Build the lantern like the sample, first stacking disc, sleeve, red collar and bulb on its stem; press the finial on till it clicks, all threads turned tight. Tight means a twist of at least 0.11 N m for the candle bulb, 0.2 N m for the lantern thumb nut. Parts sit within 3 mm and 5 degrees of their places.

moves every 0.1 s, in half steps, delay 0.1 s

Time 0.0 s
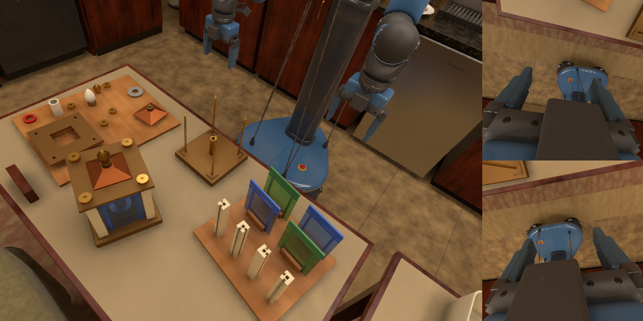C550 R503638467500600500423500564094e545596533 L586623384500600500423500564094e622589450

hold
B501499501
B504496502
B508491505
B512487508
B515483510
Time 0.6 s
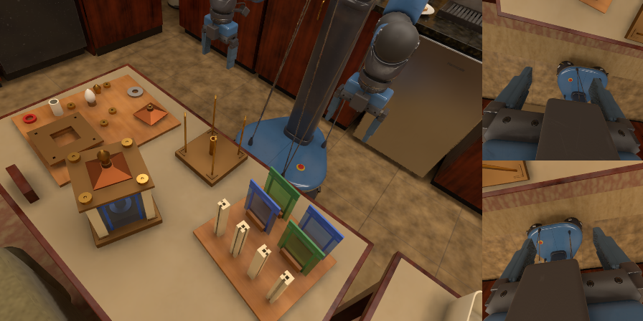C550 R500638465500600500422500563094e540596532 L585623383500600500422500563094e619589450

B519479512
B522475514
B525472516
B528469518
B530467519
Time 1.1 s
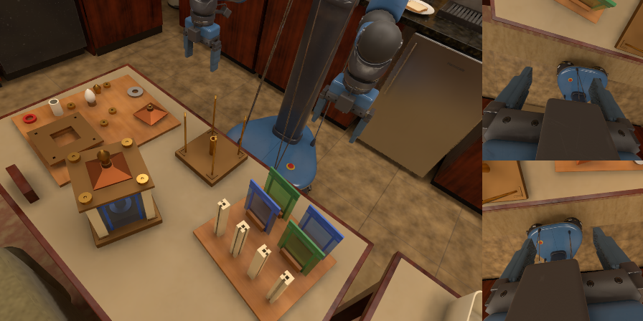C550 R485638458500600500419500558094e522596527 L574623381500600500419500559094e605589450

B532466520
B534464522
B535462523
B535461523
B535461522
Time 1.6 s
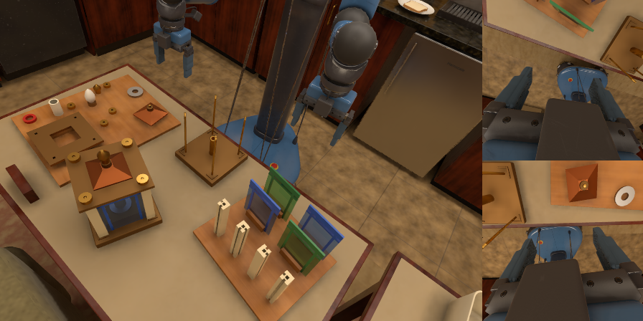C550 R465638445500600500414500551094e496596517 L560623376500600500414500552094e585589447

B536462522
B535462522
B534463522
B533464521
B531467520
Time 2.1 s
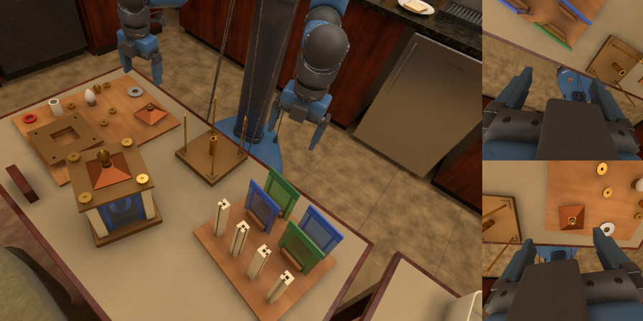C550 R443638430500600500410500543094e470596505 L544623369500600500410500544094e565589443

B528469519
R502498501 B526471517
B523474515
L502498501 B520478513
B516482510
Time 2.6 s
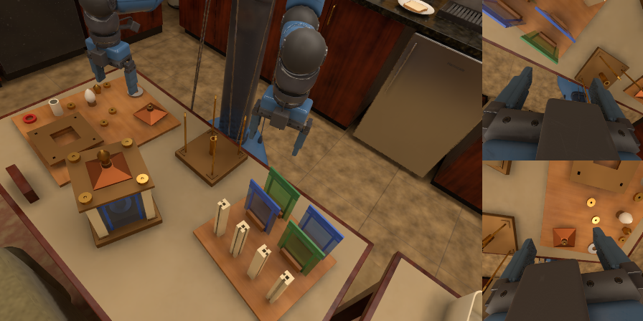C550 R432638419500600500408500538094e452596495 L536623364500600500408500538094e551589439

B513486508
B509490506
B505494504
hold
hold
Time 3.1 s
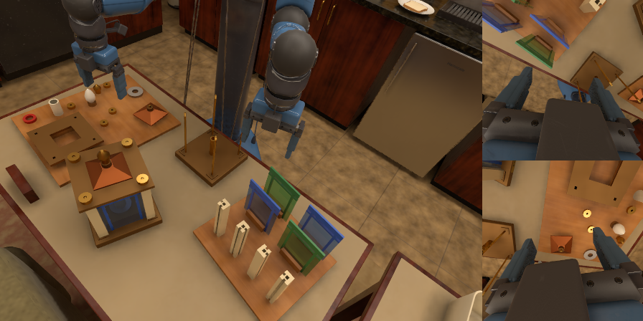C550 R428638416500600500407500537094e446596492 L533623363500600500407500537094e546589437

hold
hold
hold
hold
R499514516
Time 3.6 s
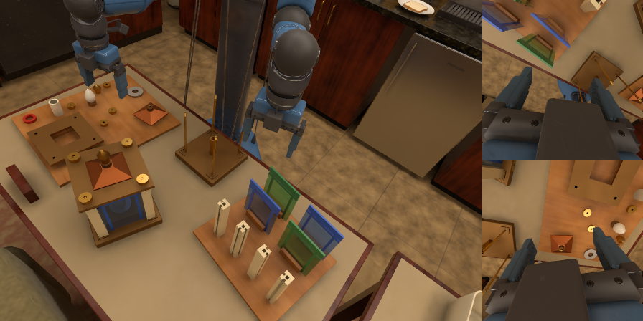C550 R428638416500600500407500537094e447596492 L533623363500600500407500537094e546589437

R500528539500502500495
R501544563
R501558582500502500492
R500568590500502500500
R499572594500502500496
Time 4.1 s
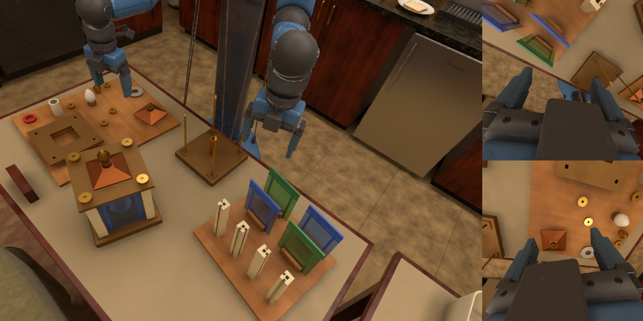C550 R428654436500600500408500538082e450601509 L533623363500600500407500537094e546589437

R499572594500502500500
R499572594500504500496
R501572594
R501572594500502502497
R500568590500504502500
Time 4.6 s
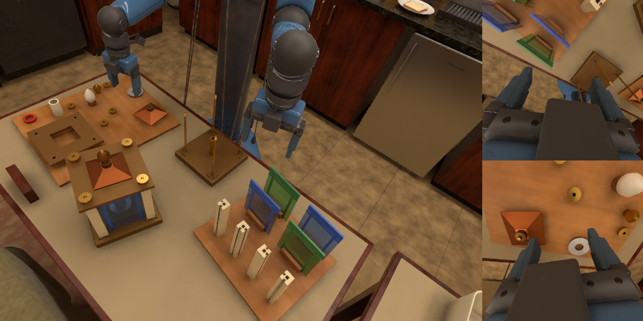C550 R428672459500600500408500540075e458601532 L533623363500600500407500537094e546589437

R501560582
R500546561
R500530541
R500514520
R499504504
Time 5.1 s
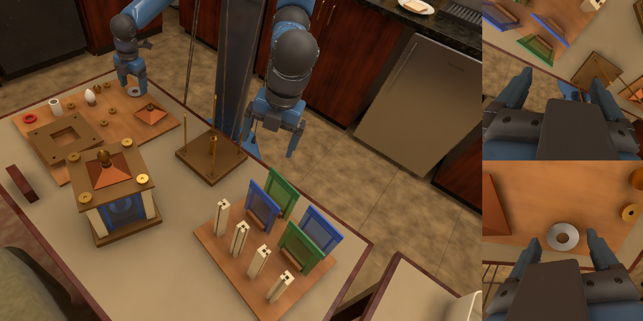C550 R428683474500600500409500542075e464599541 L533623363500600500407500537094e546589437

hold
hold
R502508500
R502516500500502500500
R502516498
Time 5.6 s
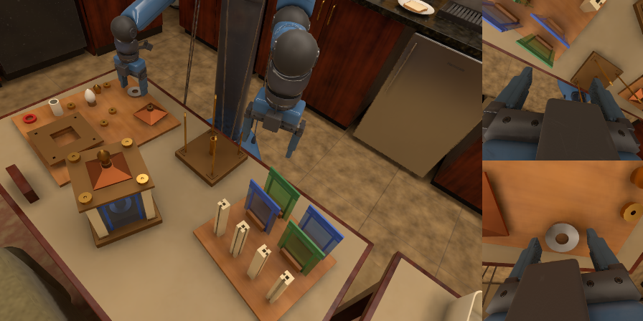C550 R428685474500600500409500542075e464599540 L533623363500600500407500537094e546589437

R502514498
R500508500
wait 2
R500500500500500500460
R500500500500500500460
R500498500500500500460
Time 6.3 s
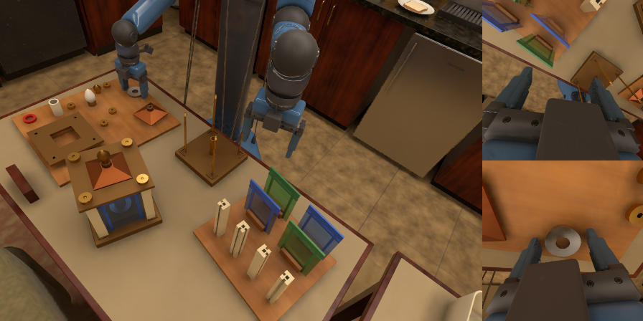C550 R428687474500600500409500542075e463599539 L533623363500600500407500537094e546589437

hold
R500500500500500500460
R500500500500500500460
R500500500498500500490
R500500500500500500490
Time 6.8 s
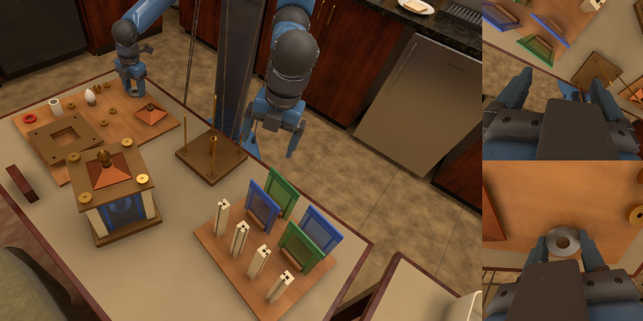C550 R428687474500600500409500542051e463599540 L533623363500600500407500537094e546589437

R500500500500500500490
hold
hold
hold
hold
R502480500
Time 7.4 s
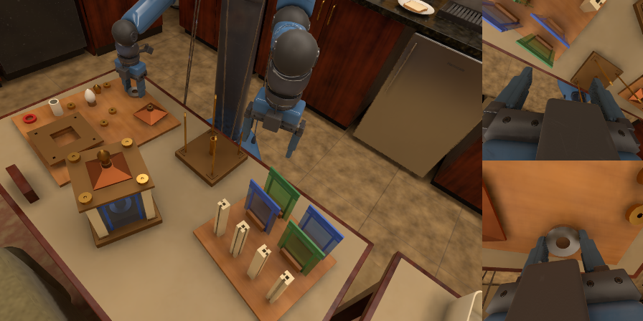C550 R428687474500600500409500542051e463599540 L533623363500600500407500537094e546589437

R505460495
R521448481
R540442465
R559452449
R572466434500502498500
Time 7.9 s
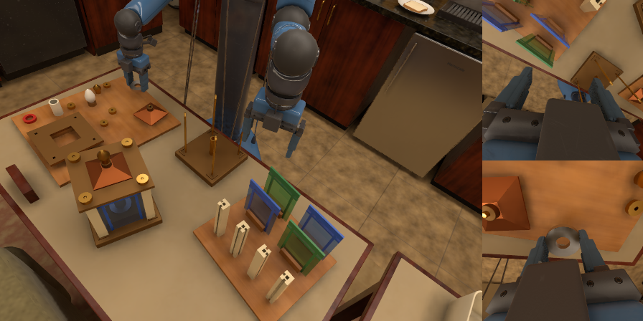C550 R436674466499600500409499542051e460599541 L533623363500600500407500537094e546589437

R577472427
R579472426
R581474428
R581474428500502498500
R581472428
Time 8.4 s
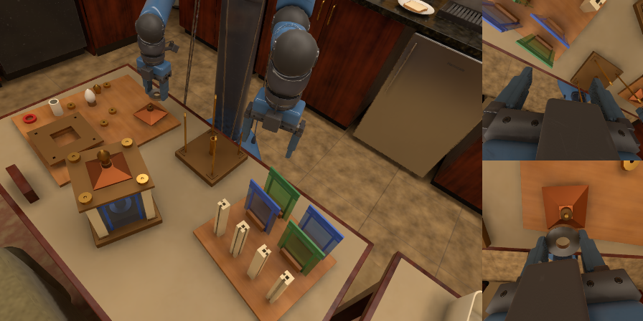C550 R458667447499600500410500544051e453601527 L533623363500600500407500537094e546589437

R581472428500502498500
R579472426
R579472426500502500500
R579472428
R579472428
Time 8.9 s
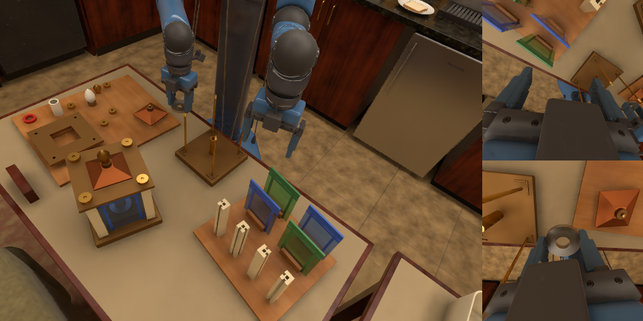C550 R480659427499600500411499545051e459600504 L533623363500600500407500537094e546589437

R577472429500502498500
R578472431
R572474436
R563478442
R543494460
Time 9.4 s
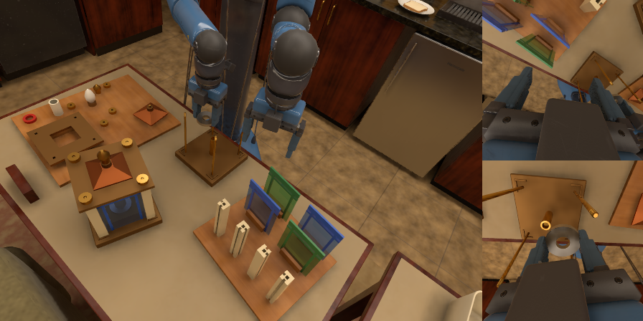C550 R500652408500600500411500546051e470591483 L533623363500600500407500537094e546589437

R523510481500502500500
R507510494
hold
hold
hold
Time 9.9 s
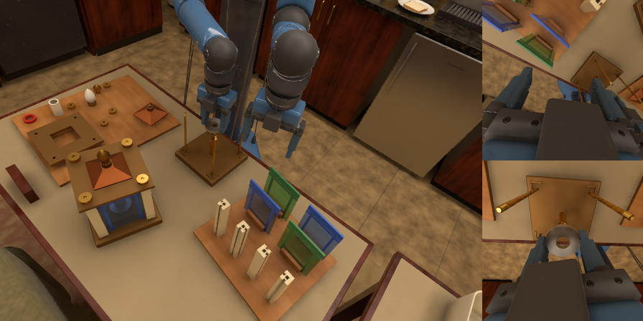C550 R503654406500600500412500547051e472589479 L533623363500600500407500537094e546589437

R500502500
R500510500e500512500 L500510500e500510500
R500526500e498528500 L500526500e500526500
R500538500e498540502 L500540500e500540500
R500542500e500544500 L500542500e500542500
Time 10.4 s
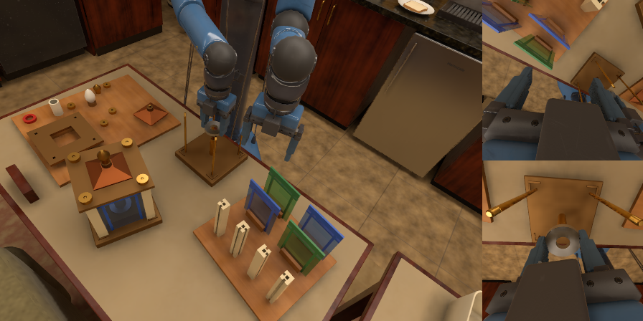C550 R503659406500600500412500547051e472594479 L533628363500600500407500537094e546594437

R500536500e500542500 L500538500e500540500
R500524500e498530500 L500524502e500528500
hold
hold
hold
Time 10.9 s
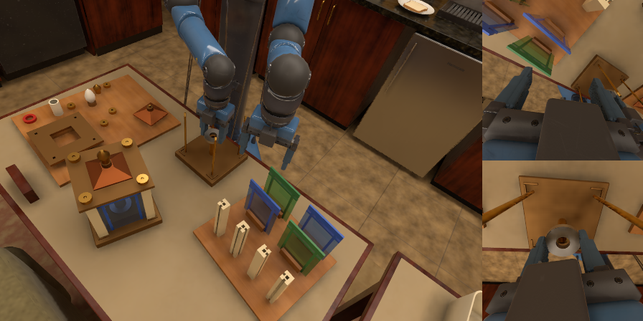C550 R503665406500600500412500547051e472600479 L533634363500600500407500537094e546600437

hold
hold
R500502500
R502506502500498500500
R502508502 L500500500
R500510500
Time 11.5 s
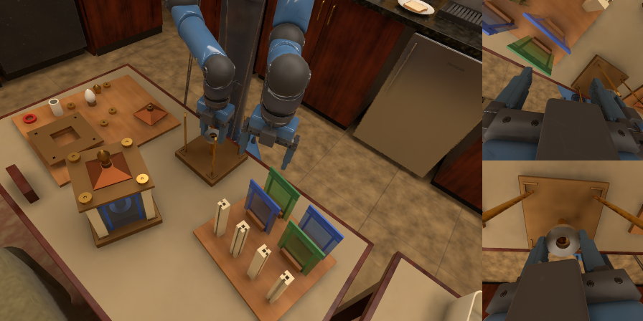C550 R503666406500600500411500546051e472600479 L533634363500600500407500537094e546600437

R500510500
R500508500
R500508502
R500500500
hold
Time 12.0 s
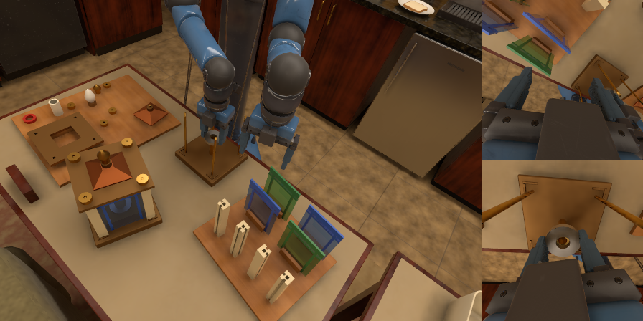C550 R503667406500600500411500546051e472600479 L533634363500600500407500537094e546600437

hold
R500500502
hold
hold
R500496502
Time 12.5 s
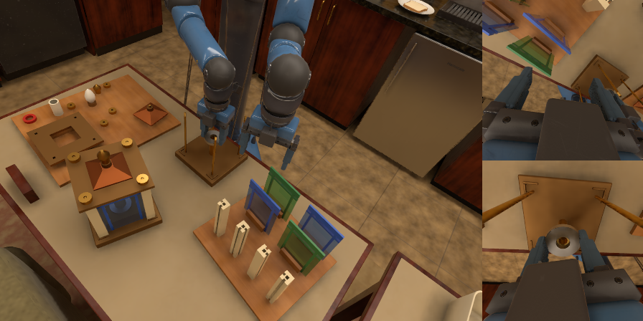C550 R503667406500600500411500546051e472600479 L533634363500600500407500537094e546600437

R500492502
hold
hold
hold
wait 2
R502502498
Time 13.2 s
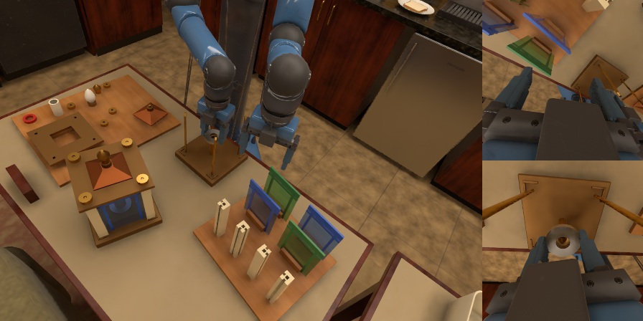C550 R503666406500600500411500546051e472600479 L533634363500600500407500537094e546600437

R502506500
R500510500
R498510502
R500498500
hold
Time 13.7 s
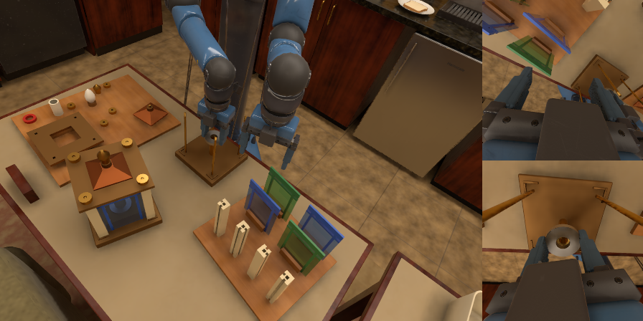C550 R503667406500600500411500546051e472600479 L533634363500600500407500537094e546600437

R500500500
hold
hold
hold
R500496500
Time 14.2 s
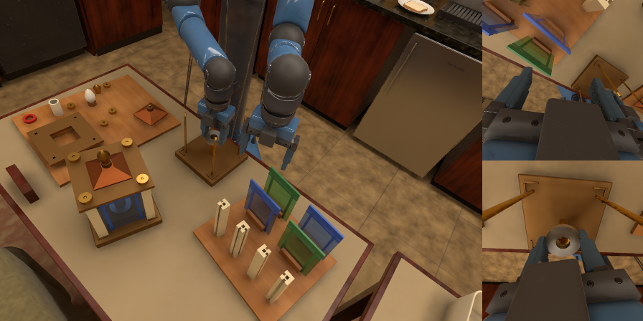C550 R503667406500600500411500546051e472600479 L533634363500600500407500537094e546600437

R500492500
hold
hold
R500498500
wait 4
R498500500
R498502502
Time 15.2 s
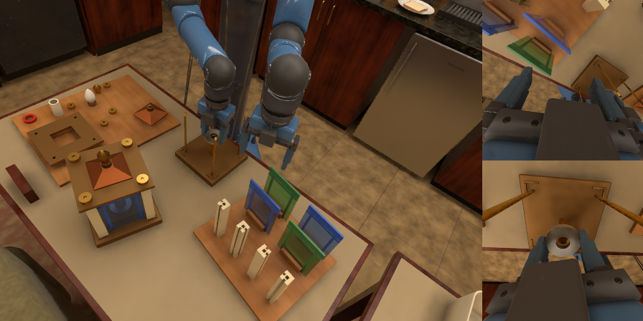C550 R503666406500600500411500546051e472600479 L533634363500600500407500537094e546600437

R500508502
R500510500
R500508500
hold
hold
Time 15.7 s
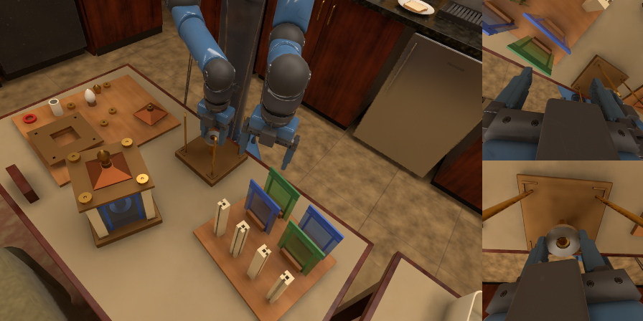C550 R503668406500600500411500546051e472600479 L533634363500600500407500537094e546600437

hold
R500514500
R500530500
R500544500
R500552500
R500548500498500498500
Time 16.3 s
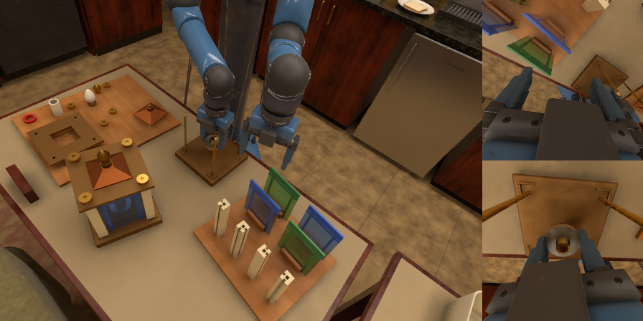C550 R503676406500600500411499546051e473599477 L533634363500600500407500537094e546600437

R500536500
R500526502
R500518502
R500510500
hold
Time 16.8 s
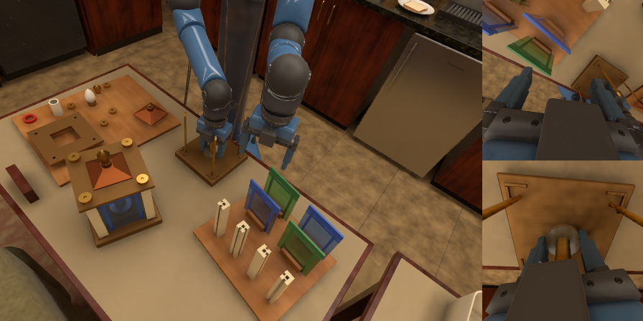C550 R503684406500600499411501546051e474597475 L533634363500600500407500537094e546600437

hold
hold
R500498502500500500523
hold
hold
hold
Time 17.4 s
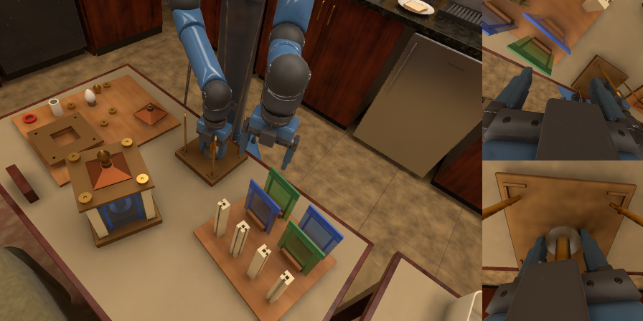C550 R503684406500600499411501546074e474597475 L533634363500600500407500537094e546600437

hold
hold
R500490500
R500472500
R500448500
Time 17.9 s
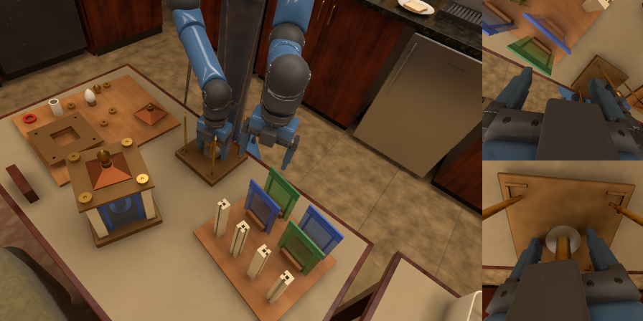C550 R503681406500600499411501546074e473598477 L533634363500600500407500537094e546600437

R498430502
R493420504
R484420510
R461436520500502502497
R434460534502504502500
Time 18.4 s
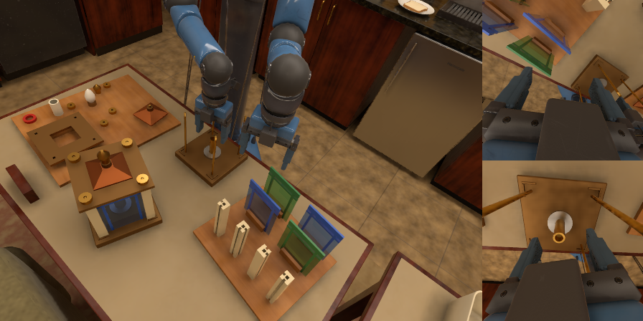C550 R499662408500600499411501546074e469603483 L533634363500600500407500537094e546600437

R411482545502506500500
R402500549500506500500
R398510552500506502494
R400512551
R402512549500504500500
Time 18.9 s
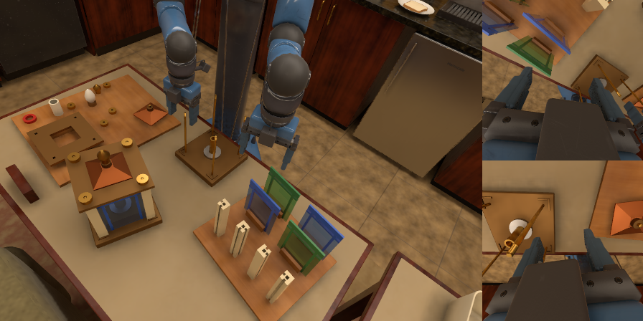C550 R471661422500600499414501551067e458610500 L533634363500600500407500537094e546600437

R399512545500506500500
R396512542502506502496
R396512538502506502500
R395512534500506502500
R394512530500504502500
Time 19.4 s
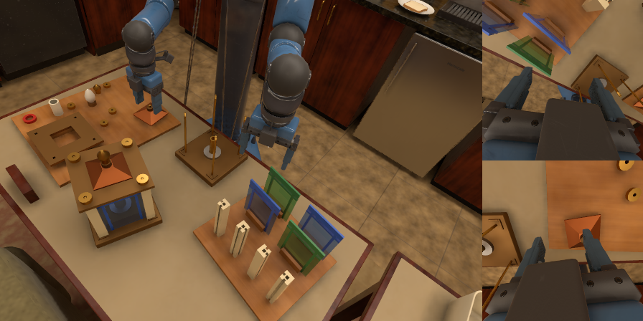C550 R445664432501600500417501555063e453612512 L533634363500600500407500537094e546600437

R391510525500504502496
R390512521500506502500
R391512517500506502500
R390512513500506502500
R387510507500504502495
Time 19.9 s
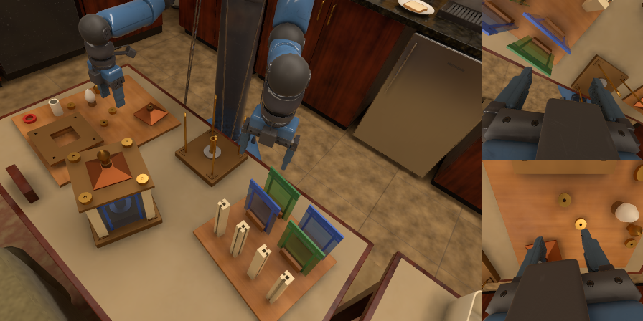C550 R416667438501600500419501559059e449612511 L533634363500600500407500537094e546600437

R386510503500504500500
R386510501500506500500
R388510501500506502500
R392510502500504502497
R400508502500504502500
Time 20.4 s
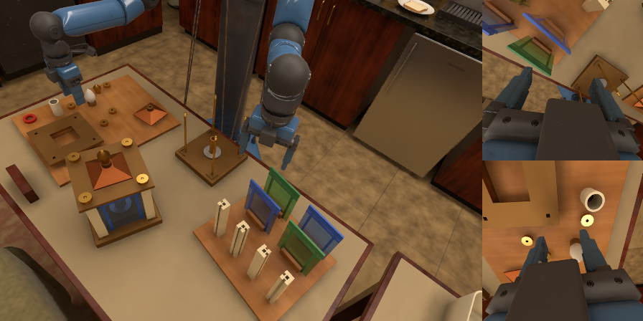C550 R385670439501600500422501562051e436608500 L533634363500600500407500537094e546600437

R421510502500504502500
R449514500
R474512501
hold
hold
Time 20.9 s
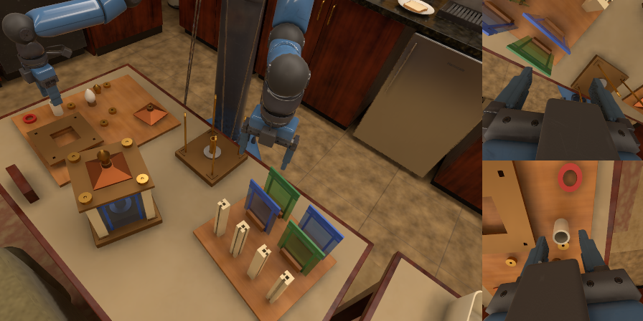C550 R373673439501600500423501564051e428605496 L533634363500600500407500537094e546600437

hold
hold
R501522496
R503542493
R503546495
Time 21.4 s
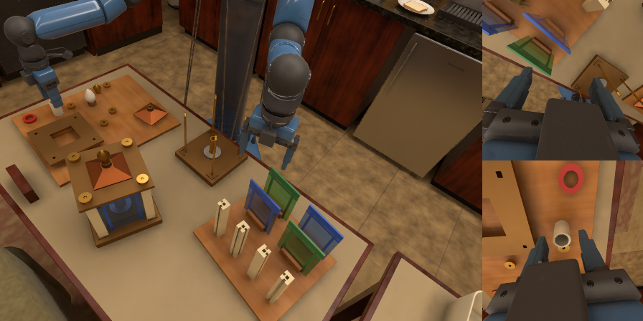C550 R373678439500600500423500564051e428605495 L533634363500600500407500537094e546600437

R500540498
R500522500
R500506502
hold
R500498500500500500460
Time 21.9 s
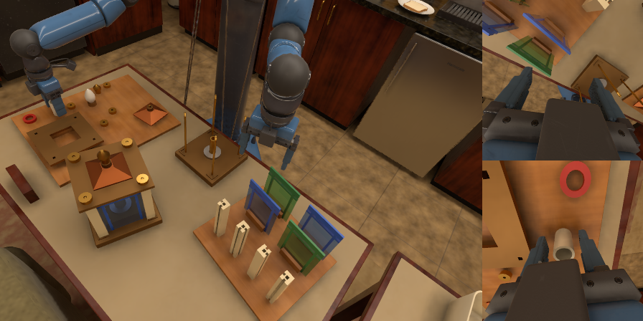C550 R373683439500600500423500564051e427604494 L533634363500600500407500537094e546600437

R500498500500500500460
R500500500500500500460
hold
R500498500500500500460
R500498500500500500469
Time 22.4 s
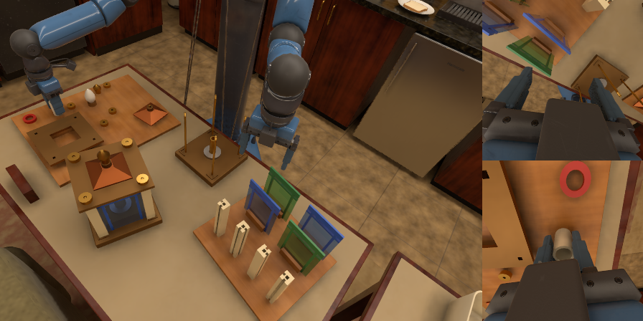C550 R373683438500600500423500564028e427604494 L533634363500600500407500537094e546600437

hold
hold
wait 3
R500480502
R502458502
R511438502500498500500
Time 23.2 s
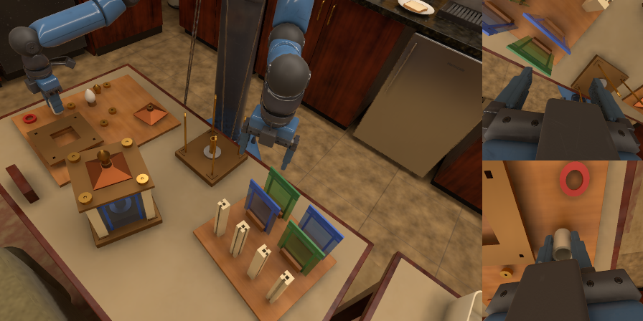C550 R373679439500600500423500564028e428605495 L533634363500600500407500537094e546600437

R521426504500494500500
R539426508500488500500
R558434513500482500500
R581452518502476500500
R601470522502470500500
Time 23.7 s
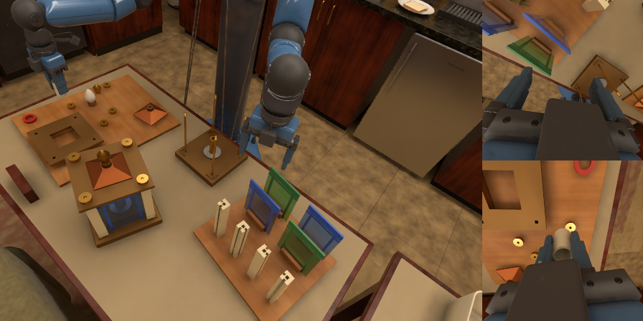C550 R386661441499600500415500553028e438609502 L533634363500600500407500537094e546600437

R609486522500468498500
R611496524500466498500
R613500521502466498500
R612500520500466500500
R613502513500464500500
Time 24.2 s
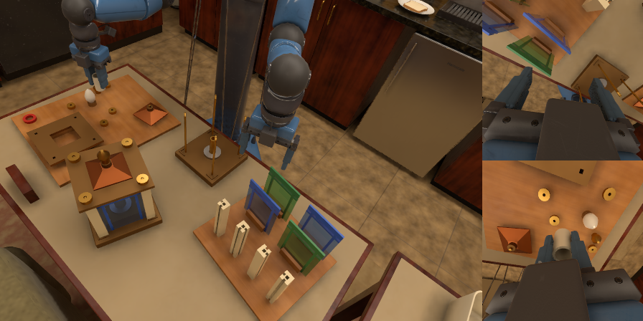C550 R416659447499600500403499524028e452613518 L533634363500600500407500537094e546600437

R613502505500464498500
R613500495500464498500
R612500487502464498500
R610502477502462498500
R610502467500462498500
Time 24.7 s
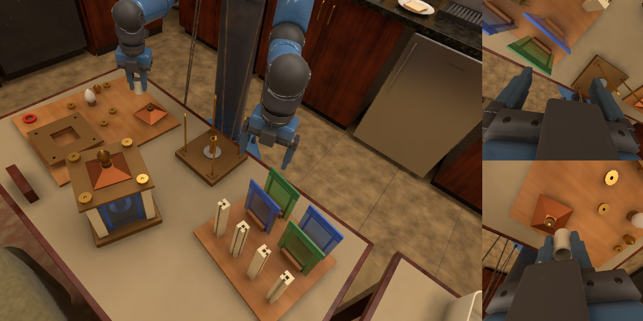C550 R446659445499600500400499490028e454613523 L533634363500600500407500537094e546600437

R606500458500464498500
R602500448500464498500
R598500441500464498500
R594500433500464498500
R591500428500466498500
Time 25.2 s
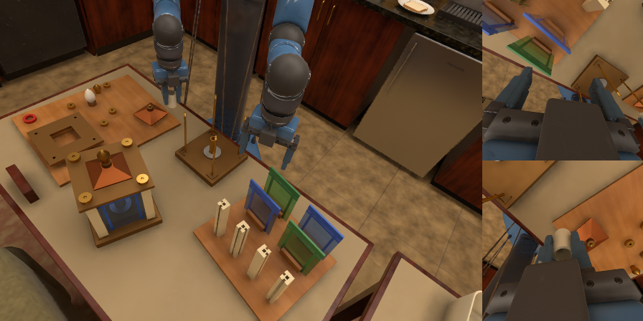C550 R473659431500600500409500458028e457612508 L533634363500600500407500537094e546600437

R589498426500466500500
R589498426500466500500
R587498429500468498500
R580498434500470498500
R568500443500474498500
